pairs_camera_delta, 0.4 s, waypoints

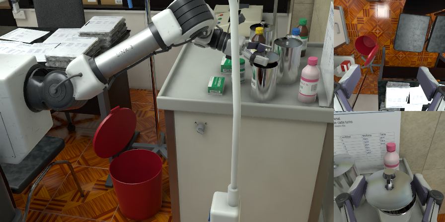R 323 -177 1218, 93 33 -16, -32 52 -79, 82. L -636 -388 1496, 6 85 53, -97 -8 23, 96. Camera 1740, -6 -84 -53

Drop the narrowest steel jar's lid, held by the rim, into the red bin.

R: position x=-50 y=-41 z=+24 rotation rx=-0.3 ry=-2.4 rz=-0.1 grip=-12 | L: position x=+0 y=+0 z=+0 rotation rx=+0.0 ry=+0.0 rz=-0.1
